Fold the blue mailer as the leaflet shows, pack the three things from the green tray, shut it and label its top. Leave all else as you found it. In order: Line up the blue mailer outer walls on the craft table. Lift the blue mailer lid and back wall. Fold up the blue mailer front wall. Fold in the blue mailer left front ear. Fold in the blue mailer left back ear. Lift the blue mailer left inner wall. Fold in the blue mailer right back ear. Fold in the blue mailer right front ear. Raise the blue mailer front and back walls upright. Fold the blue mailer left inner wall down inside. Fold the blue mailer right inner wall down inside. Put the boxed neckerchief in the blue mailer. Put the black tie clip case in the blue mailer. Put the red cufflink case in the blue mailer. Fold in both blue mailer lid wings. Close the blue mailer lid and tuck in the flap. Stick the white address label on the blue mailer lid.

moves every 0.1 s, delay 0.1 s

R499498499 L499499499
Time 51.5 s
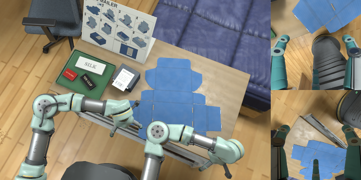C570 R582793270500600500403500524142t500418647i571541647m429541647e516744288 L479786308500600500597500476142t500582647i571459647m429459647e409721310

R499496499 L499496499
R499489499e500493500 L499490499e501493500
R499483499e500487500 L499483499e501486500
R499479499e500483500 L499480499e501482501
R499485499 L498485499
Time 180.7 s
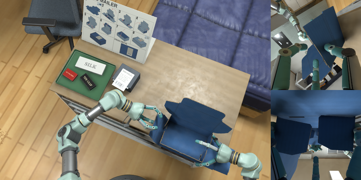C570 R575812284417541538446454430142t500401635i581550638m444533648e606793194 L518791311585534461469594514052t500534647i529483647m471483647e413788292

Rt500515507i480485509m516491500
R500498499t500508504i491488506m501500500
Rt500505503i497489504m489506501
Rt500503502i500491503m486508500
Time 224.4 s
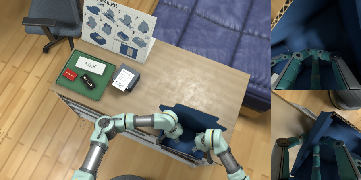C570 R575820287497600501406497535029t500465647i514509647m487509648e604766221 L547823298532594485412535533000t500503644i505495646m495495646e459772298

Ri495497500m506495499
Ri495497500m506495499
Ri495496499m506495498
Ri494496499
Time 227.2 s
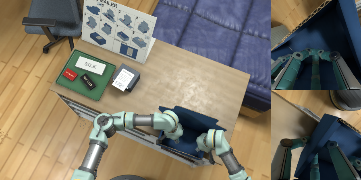C570 R577821286497600501406497535007t500477644i505497645m496497645e605766220 L546815296532594486414535538000t500506646i506496647m494496647e458768300

R508498527500509500500 L467465492507511495500t500509501i507496500m493496500
R510499530500510500500 L461468496507512495500t500505501i505497501m495497501
R510499531500510499500t500521489i466487471 L456471498507513495500t500507500i506496500m493496500
R510499528501509499500 L453473500508513495500t500503500m496498500
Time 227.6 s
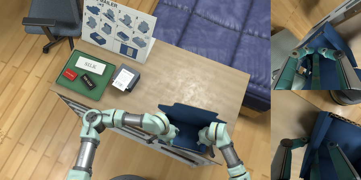C570 R581821297497600501411497545007t500477644i507496645m497497645e600765227 L534803294537593490424536554015t500516647i513493646m487492646e443761304

R506499519501506499500i465488470 L449475501509513494500t500506500i505497500m495497500
R503498509t500516492i473489479m527488478 L447477502509514495500t500504500e445497499
Rt500506498i490496494m510496494 L446478504510514495500t500506500i505497500m495497500e444500495
R500496500t500499500i501500500m499500500 L445479505510514495500t500503500e443499492
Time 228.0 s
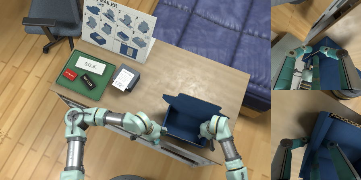C570 R583821302497600502413497550007t500476644i507496645m497497646e596764231 L516795295541591494436534569027t500522647i518489646m482490646e425759304

R500483500t500498500i501501500m498501500 L445480505510514495500t500505500i505497500m495497500
R500468499t500498499i502501499m497501499 L444481505511514495500
R499455499t500497499i502502499m497501499 L445481505511515495500t500505500i505497500m495497500
R501451496t500491501i511510500m488509500 L445481505511514495500t500504500
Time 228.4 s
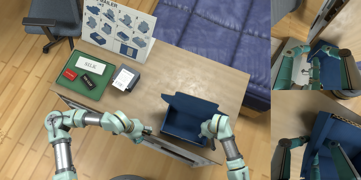C570 R583813302498600502413497550013t500473644i510498645m494499645e597759231 L498788297546589498450528582038t500527647i523487646m477487646e404757299

R507448487t500489502i512513501m481515500 L446482506511514496500t500505500i505497500m495497500
R515448475501498501500t500496502i508511501m487511501 L447483506512514496500t500504500
R516454464504492502500t500503501m494505501 L448484506512513496500t500505500i504497500m496497500
R514464457507486503500t500507501i501503501m500501501 L450485505511513496500t500504500i503498500m497498500
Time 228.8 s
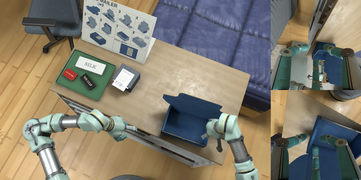C570 R585798298497600503413496549037t500465646i519510646m479511646e601751229 L482783299551586501464520591048t500532647i528484646m472484646e389756292

R509476457509482504500t500507501 L452487506511512497500t500505500i505498500m495497500
R506485459510480504500t500506500 L455489507511512497500i504498500
R503490462511479503500t500506500 L459492508511511497500t500505500i505497500m495498500
R502492463511479502500 L464495508511511498500m497498500
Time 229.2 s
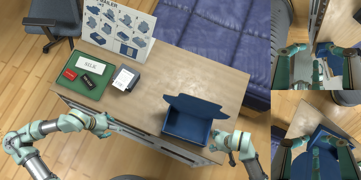C570 R588790284492599512405488529032t500473647i520511647m480512646e612749213 L465779302555584505478508597059t500538647i533481646m468481646e372752280

R502491463512479502500 L471501508510510498500t500505500i504498500m496498500
R502492463512480502500t500501500 L478505508509509498500t500503500
R502492463513480501500 L487506506i502499500
R502492463513480500500 L494502503503503499500
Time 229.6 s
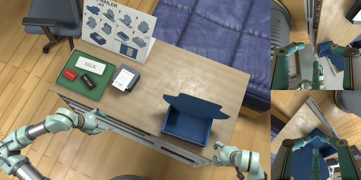C570 R589787272485596524401484503030t500477647i520511647m480512646e620752197 L456780305558581508489498599068t500542647i536479646m464479646e362748269

R502492463513480499500
R502492463513481499500
R502491463514481499500 L500499499
R502491463514481498500
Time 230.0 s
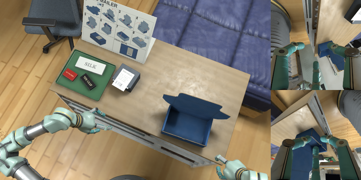C570 R589784260480592534403487478030t500477647i520511647m480512646e623754180 L455780305558581508491497600069t500543647i537479646m463479646e361748267

R502491463514481497500
R502492463515482497500
R502492463515482496500
R501492465515483496500
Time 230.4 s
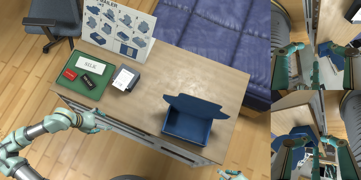C570 R590782248474586545410496456030t500477647i520511647m480512646e624752160 L455780305558581508491497600069t500543647i537479646m463479646e361748267

R501494475510488497500
R500496487
hold
hold
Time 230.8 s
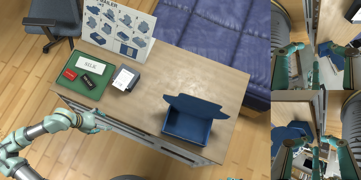C570 R590780240470581550417504444030t500477647i520511647m480512646e621748144 L455780305558581508491496600069t500543647i537479646m463479646e361748267

hold
hold
hold
hold
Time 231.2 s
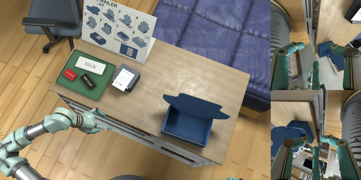C570 R590780241470581550417504444030t500477647i520511647m480512646e621748144 L455780305558581508491497600069t500543647i537479646m463479646e361748267

R500500499 L500499498
hold
hold
hold
B501501499
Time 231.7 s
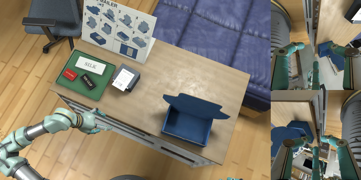C570 R590780241470581550417504444030t500477647i520511647m480512646e621748144 L455780305558581508491496600069t500543647i537479646m463479646e361748267

B506507489
R500499499 B516519472
B526531454
B532537444
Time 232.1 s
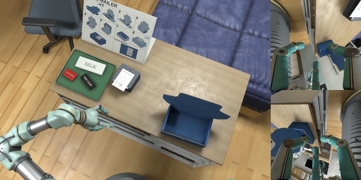C570 R592780239473581552414504449030t500477647i520511647m480512646e618748143 L460779311558581506496496600069t500543647i537479646m463479646e362748275

B532537444
B527531454
R502499495501500500500 B516519471
hold
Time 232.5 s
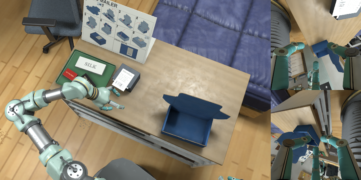C570 R591780243481582554408504462030t500477647i520511647m480512646e603748140 L471781333559581496511497599069t500543647i537479646m463479646e370748310

hold
hold
hold
hold
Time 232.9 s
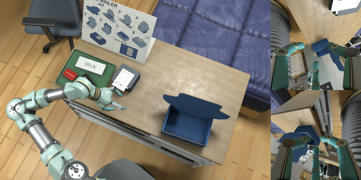C570 R592780239481581556407504463030t500477647i520511647m480512646e601747138 L472779330559581497512496599069t500543647i537479646m463479646e372748314

hold
hold
hold
hold
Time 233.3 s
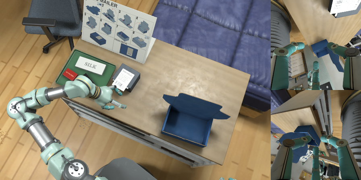C570 R591780241481581555407504463030t500477647i520511647m480512646e602747139 L472780332559581496511497599069t500543647i537479646m463479646e372748314

hold
hold
hold
R499505515496498496500t500503500i497499500m502499500 L487507516501501504500t500503500i503498500m497498500
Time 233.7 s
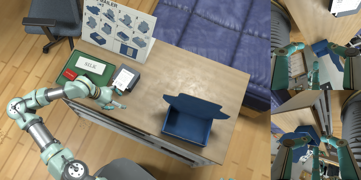C570 R591780241481581555407504463030t500477647i520511647m480512646e601747139 L472780332559581496511497599069t500543647i537479646m463479646e372748314

R499510531492497493500t500505498i494496497m506497497 L475515532503503509500t500504500i504498500m496498500
R498514546488496490500t500503500i497498500m502499500 L465523546503504512500t500505500i505497500m495497500
R498515550487496489500t500504498i495497498m504497498 L464526551503504513500i503498500m497498500
R496515550486495488500t500511495i486492493m513492493 L464527552503504513500t500505500i504497500m496497500
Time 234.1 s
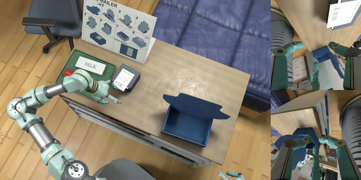C570 R591784251486587547409507459022t500481646i516509646m483510645e607753153 L464786342551586496515495599078t500547647i541476646m459477646e372748314

R495515548486495488500t500503501i497499501m502499501 L464526552503504513500i503498500
R495514548487495489500m499501503 L464525552503504513500t500505500i505497500m495497500
R496514549487495489500t500497502i503502502m497502503 L464525553503504512500i503498500
R496514549487495490500t500510495i487493493m512493493 L465525553503504512500t500505500i505497500m495497500
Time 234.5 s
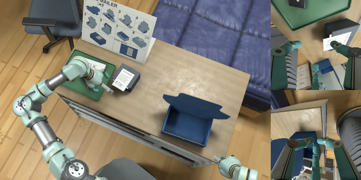C570 R590790267495595532413512452013t500485646i511507646m487507646e611755181 L452795361537593497521495598089t500552647i545474646m455474646e376752317

R496514549486494490500t500504500i497498501m503498501 L465525553503504512500i503498500m497498500
R496514548486494490500t500501502i501500503 L465524552503504513500t500506500i505497500m495497500
R497513548486494490500t500499503i501501503m499501503 L465523551503504513500t500503500i503499500m497499500
R497512545486495491500t500503501i497498501m503499501 L467521548503504514500t500506500i505497500m495497500
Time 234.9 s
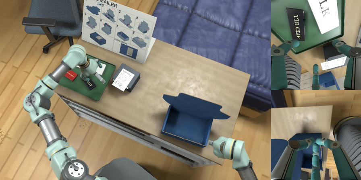C570 R589795284505599515418513444005t500489646i508505646m490505646e608750206 L439804379524597497526496596100t500558647i550471647m450471647e384757322

R497511543486495491500t500505500m504498500 L469519544503504515500t500503500i503499500m497499500
R497510539486495491500t500505500i496498500m504498500 L473517539503505515500t500506500i505497500m495497500
R497509534487495492500t500503499i496497498m504498498 L477514533503505515500t500504500
R497506522t500506497i492495495m507496496 L486509521502504511500
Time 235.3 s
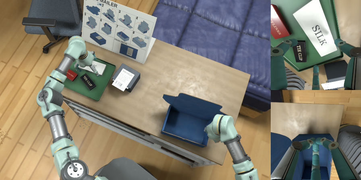C570 R589800298514599499423510437000t500492647i507504648m493504647e599745228 L428812394508600498532499595111t500564647i555469647m445468647e396760329

R498502511496498497500t500505497i493496496m506496496 L493503510
Rm506497497
R500498498
hold
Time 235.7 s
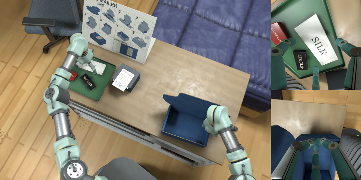C570 R588801303518598493425509435000t500493647i506504647m493504647e593743237 L425814399500600499534501594114t500565647i556468647m444468647e403760331

hold
hold
L501498498
Rt500504498i494497497m505497497 L502498498
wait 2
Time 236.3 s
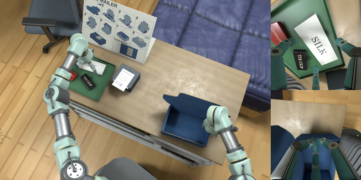C570 R588801303518598493425510435000t500493647i506504647m493504647e593743237 L425814399500600500534500594114t500565647i556468647m444468647e403760331

hold
R500505499
R500510498
R500513498
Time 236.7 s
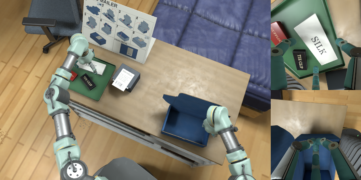C570 R588802303518598493425510435000t500492647i506504647m493504647e593743237 L425814399500600500534500594114t500565647i556468647m444468647e403761332

R500511498
R500509499t500503498
R500508499
R501509499i494497497m504497498
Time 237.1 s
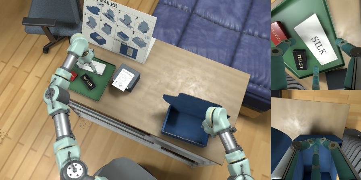C570 R588805303518598494425510434000t500492647i506503647m494503646e593745237 L425814399500600500534500594114t500565647i556468647m444468647e403761332

R501510498i494498497m503498499
R502510498
R502509498i494498497 L502498499
R502504498m502498500
R503498497i494498497m501498500 L501498499
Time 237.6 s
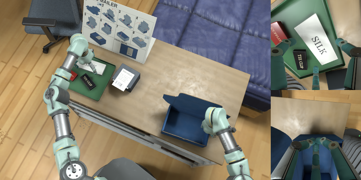C570 R588805303518598494425510435000t500492647i507503647m495503645e592746237 L425814398500600500534500594114t500565647i556468647m444468647e404761332

R507488494
R512477489
R521468481m503498498
R528468475
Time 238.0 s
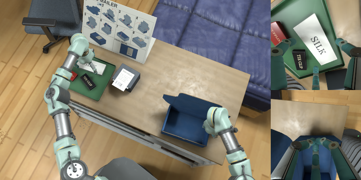C570 R590803302518598493425509434000t500492647i506503647m493503646e594744236 L426814399500600499534500594114t500565647i556468647m444468647e404761332

R524478479
R514489488
R504496496
hold
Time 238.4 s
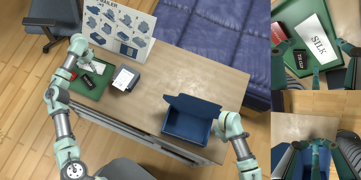C570 R598795295518598494425510434000t500492647i506503647m493503646e598738229 L425814398500600500534500594114t500565647i556468647m444468647e403761332

hold
hold
L500509497
L500519497
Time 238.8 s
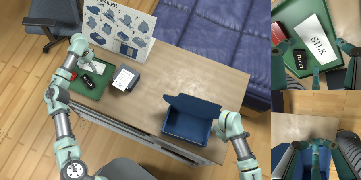C570 R597795296518598493425509434000t500492647i506503647m493503646e598738229 L425814399500600500534500594114t500565647i556468647m444468647e403760332

L500525498
L500520498
L500512498
hold
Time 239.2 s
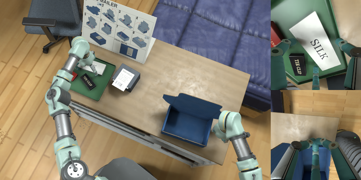C570 R597795296518598493425510435000t500492647i506503647m493503646e598738229 L425821399500600499534501594114t500565647i556468647m444468647e404764331

hold
Lt500494500i496502500m503502500
R500499498 Lt500493500m504503500
Rt500504498 Li496503500m504503500
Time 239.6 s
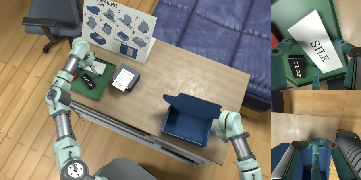C570 R597795295518598493425510435000t500492647i506503647m493503646e598738229 L425823398500600500534500594109t500562647i554469647m445468647e404764331

Lt500498500i496503500m504502500
Li496503500m504502500
Lt500499500i495502500m504502500
Lt500498500i495502500m504502500
Lt500497500i495502500m504502500
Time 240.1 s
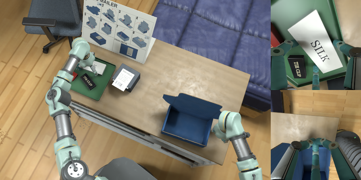C570 R597795295518598493425510435000t500492647i506503647m493503646e598738229 L425823398500600500534500594099t500558647i549472646m451472647e404764331

Lt500497500i495503500m504503500
Lt500501500m504503500
Li500501500m500501500
Lt500495500i496503500m504502500
Lt500491500i490506500m509505500
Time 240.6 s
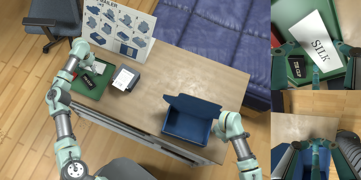C570 R597795295518598493425510435000t500492647i506503647m493503646e598738229 L425822398500600500534500594093t500558647i545474646m455474647e404764331

Lt500488500i486508499m514508499
Lm511508499
Rt500505498 Lt500485499i490509498m511510498
Lt500484498i493509498m507509498
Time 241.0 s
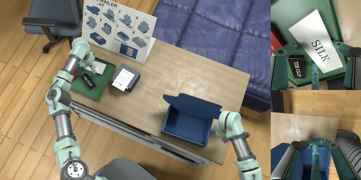C570 R597795295518598493425510435000t500492647i506504647m493503646e598738229 L425823398500600500534500594081t500556646i537475646m463476646e404764331

Lt500486499i494510498
Rt500504498m504497498 Lt500486499m506510498
hold
Li495511499m505511499
L501496499
L501492499
L501483498
L500472498i496511498m504511498
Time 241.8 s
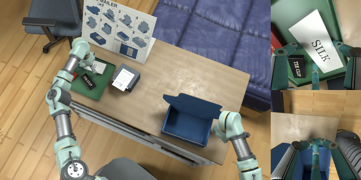C570 R597795295518598493425510435000t500492647i506504647m493503646e598738229 L425822399500600500534500594081t500556646i537476646m462476646e404764331

L499470498
L499479498
L500490498i497510499m503510499
hold
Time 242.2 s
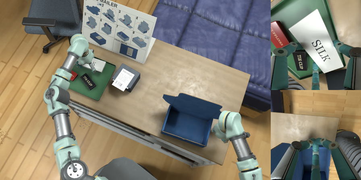C570 R597795295518598493425510435000t500492647i506504647m493503646e598738229 L425814398500600500534500594081t500557646i537477646m462477646e403761331

hold
R502497499501493502500 L505485482e484494494
R505496499503486504500 L511472464
R507494498504480506500t500503499i497498498m502498499 L519462450
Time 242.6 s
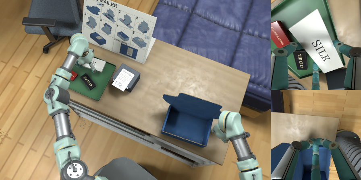C570 R598795296518598494426509433000t500492647i506504647m493503646e598738229 L426813398500600500534500594081t500557646i538477646m462477646e402760331

R508494497504477506500t500499500i501501499m499500500 L527460446500499500500
R508495498504477505500t500496500i504503500m496502501 L534461447
R509495499505477505500m496502500 L539462449
R508495500506477504500t500497500i504502500m496502500 L541465450
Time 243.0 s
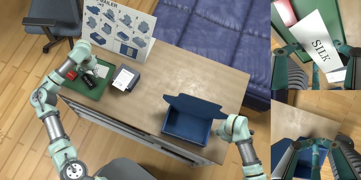C570 R600793296511599502447508416004t500490647i509505647m491504647e601738223 L435799379500600501534499594081t500557646i538477646m462477646e390753327

R508495499506477504500t500497500i503502500m497502500 L543466450
R507495498506476503500i502501500 L545467450
R508494498506477503500t500498500i502501500m498501500 L546469450
R508495499507477502500i501500500m499501500 L547472450
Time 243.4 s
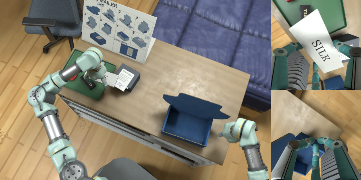C570 R603792296505599511471512405011t500486647i512507647m488506647e604739218 L450788363500600501534499594081t500557646i538477646m462477646e392748328

R508495499507477502500t500498500i502501500m499501500 L548474451
R508495499508477501500 L549476451
R508494499508477501500t500498500i502501500m498501500 L550478451
R508494498508477501500 L551481451
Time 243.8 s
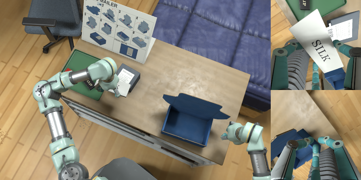C570 R605791296499598518494518402014t500485647i513508647m487507647e605740215 L464781349500600500533500594081t500557646i538477646m462477646e399743332

R507495498508477500500t500498500i502501500m498502500 L553483451
R508495499509478499500m499501500 L554486453
R507495499510478499500t500498500i502501500m498501500 L555488453
R507495499510478499500 L555492454
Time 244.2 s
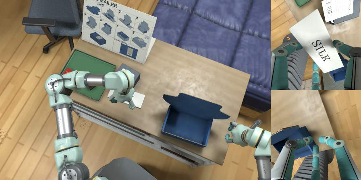C570 R607789297493596527521528406019t500483647i515509647m485509647e607741211 L482775333500600500533500594081t500557646i538477646m462477646e415735336

R507495499510478498500t500498500i502501500m498501500 L556496455e566492503
R507494499510478497500 L557500457e570497499
R507495499510479497500t500498500i502501500m498501500 L558504459
R507495499511479497500t500498500 L559509462
